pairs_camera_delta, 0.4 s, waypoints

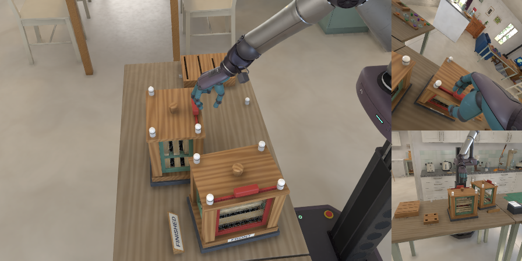R 41 -86 1165, -2 71 70, -100 1 -4, 34, tips 15 22 124, 24 71 125, 6 71 125, -10 41 66, -21 39 59. Base. Camera 1915, 0 -70 -72

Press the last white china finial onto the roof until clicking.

position x=+70 y=-43 z=+142 rotation rx=+0.6 ry=+6.7 rz=+5.8 grip=+1 thumb thumb_x=+0 thumb_y=-1 thumb_z=+0 index index_x=+0 index_y=+0 index_z=+0 middle middle_x=+0 middle_y=+1 middle_z=+0 ring ring_x=+0 ring_y=+0 ring_z=+0 little little_x=+0 little_y=+0 little_z=-1 | base forward=+0 left=+0 turn_left=+0.0
